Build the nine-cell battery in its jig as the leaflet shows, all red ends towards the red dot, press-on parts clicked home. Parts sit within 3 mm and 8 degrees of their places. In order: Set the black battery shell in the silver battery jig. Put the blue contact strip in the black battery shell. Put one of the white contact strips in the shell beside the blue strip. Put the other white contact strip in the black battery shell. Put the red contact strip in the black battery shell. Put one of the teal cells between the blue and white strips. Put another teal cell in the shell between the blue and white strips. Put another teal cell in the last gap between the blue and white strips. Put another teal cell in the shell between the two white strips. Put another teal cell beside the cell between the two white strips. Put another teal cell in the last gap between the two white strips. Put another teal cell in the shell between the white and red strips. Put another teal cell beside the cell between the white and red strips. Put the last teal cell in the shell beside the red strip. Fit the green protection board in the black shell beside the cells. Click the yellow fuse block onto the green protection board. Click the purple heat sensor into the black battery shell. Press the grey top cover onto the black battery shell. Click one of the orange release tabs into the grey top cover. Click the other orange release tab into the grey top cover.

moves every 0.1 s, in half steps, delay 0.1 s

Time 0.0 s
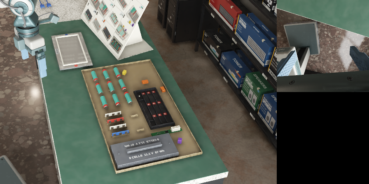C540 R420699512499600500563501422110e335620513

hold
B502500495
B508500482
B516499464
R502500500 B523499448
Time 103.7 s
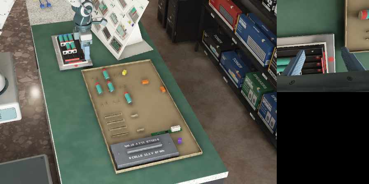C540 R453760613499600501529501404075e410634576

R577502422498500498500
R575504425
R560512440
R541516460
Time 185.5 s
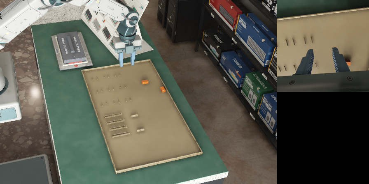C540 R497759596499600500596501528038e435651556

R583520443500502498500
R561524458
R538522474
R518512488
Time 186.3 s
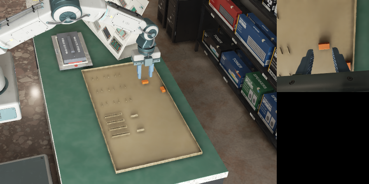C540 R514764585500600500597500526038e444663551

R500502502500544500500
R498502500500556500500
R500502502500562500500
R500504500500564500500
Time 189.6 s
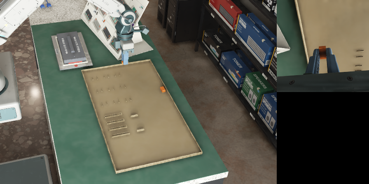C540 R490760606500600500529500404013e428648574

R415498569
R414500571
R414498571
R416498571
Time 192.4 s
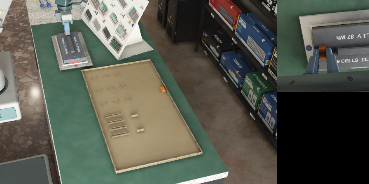C540 R423763662500600500529500404013e397643605

R500520500
R500524500
R500528500
R502502502
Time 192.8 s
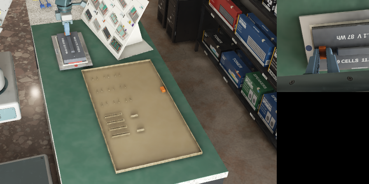C540 R423764662500600501529501404013e397643606

R500502500
hold
hold
hold
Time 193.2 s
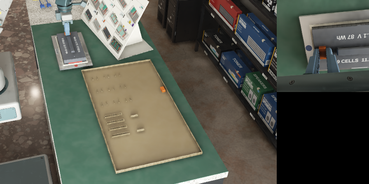C540 R423764662500600500529500404013e397643605

hold
R500502500500500500513
hold
hold
hold
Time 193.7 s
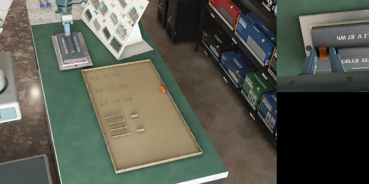C540 R423764662500600500529500404026e397643606

R500498498
R505484495
R514468487
R540468466
R571480444
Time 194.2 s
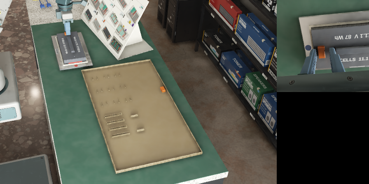C540 R424761661500600500529500404026e397641603

R588492430
R592496427
R590498426
R590500426500500498500
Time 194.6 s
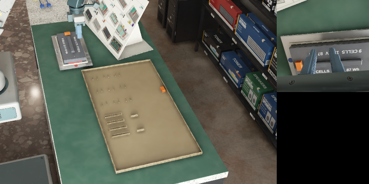C540 R443758646499600500529501404026e406639593

R590500426
R590500428
R592500427
R592500425
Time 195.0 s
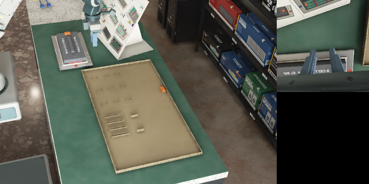C540 R459758633500600500529500404026e412640587

R590500426
R588500426
R590500428
R590500428
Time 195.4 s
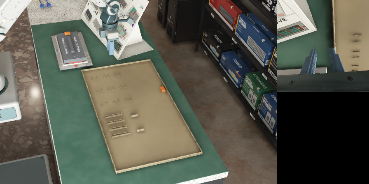C540 R478758617500600501529501404026e422644579

R590500426
R590500426
R590500426
R590500428
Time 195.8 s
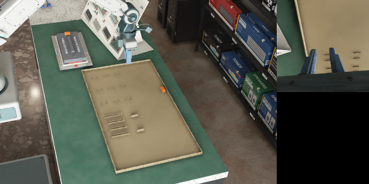C540 R500758600500600501529501404026e434652570

R588502428
R588506426
R588512426
R586518429
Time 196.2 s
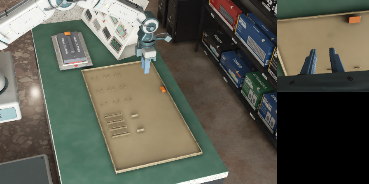C540 R519759584499600501529501404026e444664562

R569524444
R547526460498500498500
R524518479
hold
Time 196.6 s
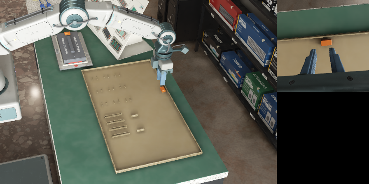C540 R532764574500600500529500404026e450677559

hold
hold
R502514502500500500512
R504526501500498500500
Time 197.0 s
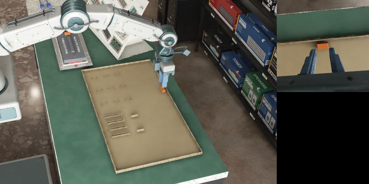C540 R532764573500600500529500404026e450678559

R504532501500496500500
R502526502
R500520502
R500514500
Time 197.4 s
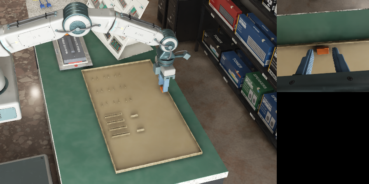C540 R533770574500600500531500405038e451681559

R500506500
hold
hold
R500500500500500500462
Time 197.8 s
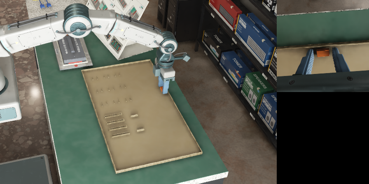C540 R533771574500600500531500405038e452682559

hold
hold
hold
R498488500
R498470500
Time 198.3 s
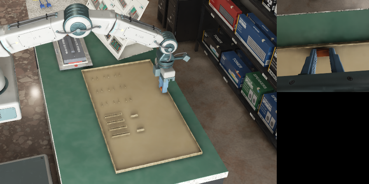C540 R533771574500600500531500405025e452682559

R480454510500490500500
R448454524500476500500
R420462538500464500500
R407476544500458500500
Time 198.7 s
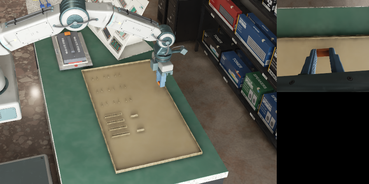C540 R526763577500600500542500409025e445667560

R403486545500454500500
R402492543500454502500
R402494543498454502500
R403498545498456502500
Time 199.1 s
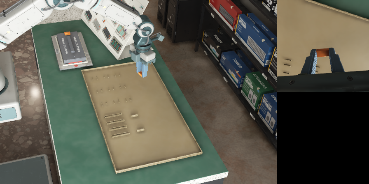C540 R508760585501600500566500425025e437654561

R401498545500456500500
R401498545500454500500
R403498545500454500500e464462501
R403498545500456502500
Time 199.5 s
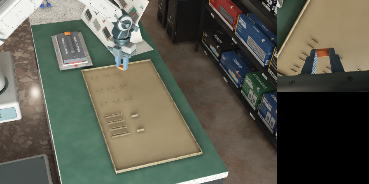C540 R484760596501600500589499455025e426642562

R402498543500456502500
R403498545500454500500
R403498545500454500500
R401498545500456500500
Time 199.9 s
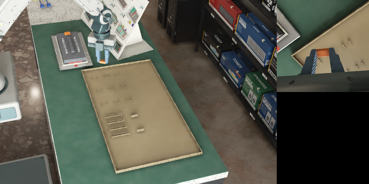C540 R463759605501600500599499487025e418635565

R403496545500456502500
R402496543498456502500
R418500538500462500500
R438508528500472500500
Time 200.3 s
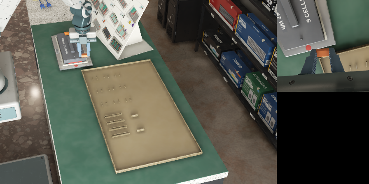C540 R443759614500600500598500519025e411632568

R464510515500484500500
R487508507
hold
R500500500500500502500
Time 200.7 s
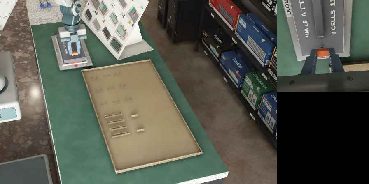C540 R436760617500600500596500529025e410632570

hold
R500498500500500500500
R500502500
R496506501
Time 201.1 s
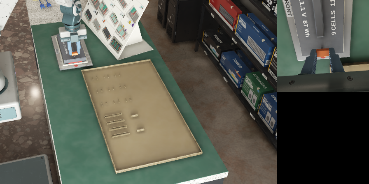C540 R436760617500600500596500529025e411632570

R496508501
R496510501
R498510500
R500512500
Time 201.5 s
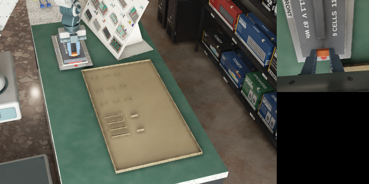C540 R436762618500600500596500529025e411632571

R502512500
R500512500
R500514500
R500518500
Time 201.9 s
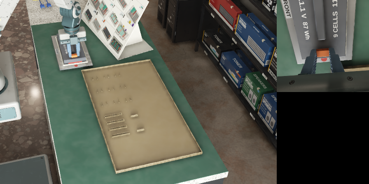C540 R436763618500600500596500529025e412633572

R500522500
R500528500
R502502502
R500500500
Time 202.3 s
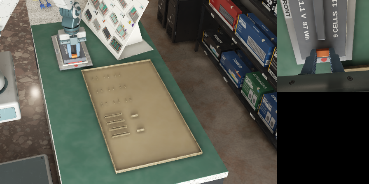C540 R436764618500600500596500529025e412633572

R500502500
hold
hold
hold
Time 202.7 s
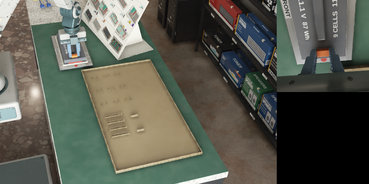C540 R436763618500600500596500529025e412633572

R500500500
hold
hold
hold
R500500500500500500517
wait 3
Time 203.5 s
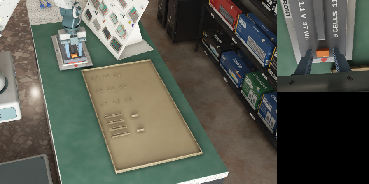C540 R436763618500600500596500529042e412633572

R500498500
R500484498
R495468497
R478450492
R457438486
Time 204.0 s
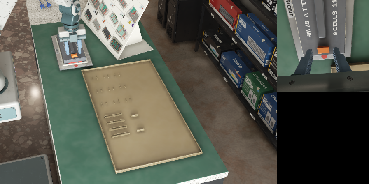C540 R434757617500600500596500529042e408630569

R441432481
R433434478
R431440479
R433444480
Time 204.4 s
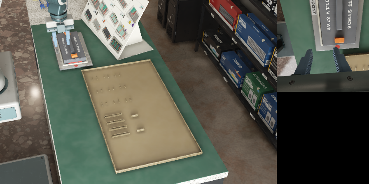C540 R421743613500600500596500529042e389620561

R446456484
R461468487
R480484494
R491494498
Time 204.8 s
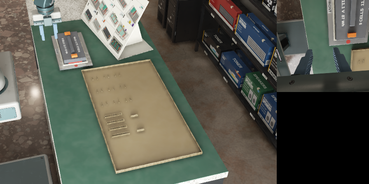C540 R412736610500600500596500529042e377617558

R498500500
hold
hold
hold
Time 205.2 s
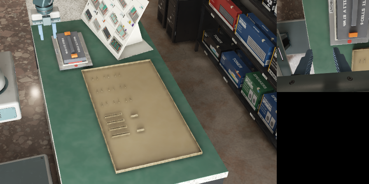C540 R412736610500600500596500529042e376617558

hold
hold
hold
hold
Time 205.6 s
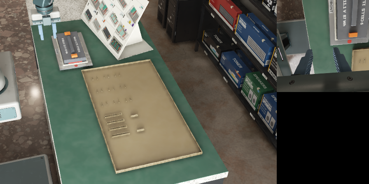C540 R412736610500600500596500529042e376617558

hold
hold
hold
hold
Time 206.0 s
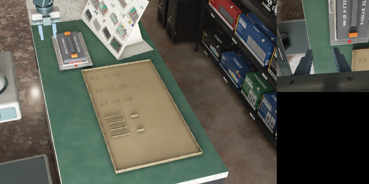C540 R412736610500600500596500529042e376617558

done
